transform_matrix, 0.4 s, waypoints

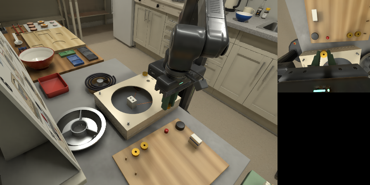R 487 290 963, 0 0 -100, 100 -6 0, 22. Base. Camera 841 507 1345, -53 -55 -65, -76 65 8
matrix: 0.061 0.998 0.000 0.487 0.998 -0.061 -0.003 0.290 -0.003 0.001 -1.000 0.963; gripper: 0.022
base: 0.000 0.000 0.000

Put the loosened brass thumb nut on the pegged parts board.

matrix: 0.799 0.601 0.001 0.539 0.601 -0.799 -0.001 0.309 0.000 0.002 -1.000 0.963; gripper: 0.000
